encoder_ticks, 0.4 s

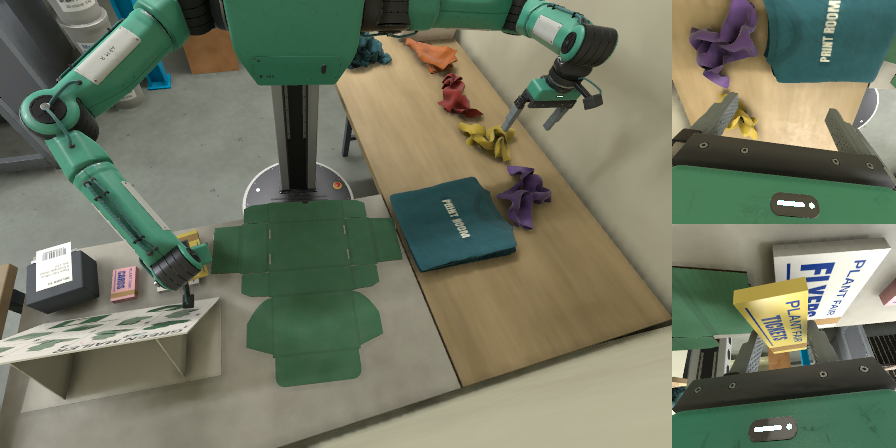R joints 77 39 -102 76 98 -101 22, 548 -314 63, -56 -16 -82, 28 -96 0, 54. L joints -56 81 73 113 92 -107 15, 386 576 321, 0 0 -100, 0 -100 0, 110. Torso joints 673. Base. Camera 957 -41 863, -50 13 -85, 13 99 8
2921,2489,887,2916,3161,904,2303,54,1408,2966,2876,3336,3091,833,2219,110,673,0,0,2048

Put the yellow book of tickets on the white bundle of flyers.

2891,2531,900,2861,3167,926,2291,51,1408,2967,2876,3336,3091,833,2219,110,673,0,0,2048
